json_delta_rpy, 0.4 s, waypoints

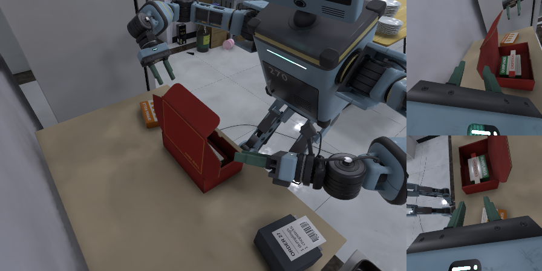R 511 -258 199, -2 72 -69, 100 0 -3, 42. L 587 211 250, 43 -87 -22, -77 -23 -60, 42. Base. Camera 906 440 684, -46 -55 -70, -79 62 3

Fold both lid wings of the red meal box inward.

{"right": {"position": {"x": 79.4, "y": 15.3, "z": -10.1}, "rotation": {"roll": 27.3, "pitch": -1.1, "yaw": -1.6}}, "left": {"position": {"x": 22.9, "y": -11.4, "z": -40.2}, "rotation": {"roll": 0.7, "pitch": 28.8, "yaw": -9.6}}, "base": {"forward": 0.1, "left": -0.1, "turn_left": 0.0}}
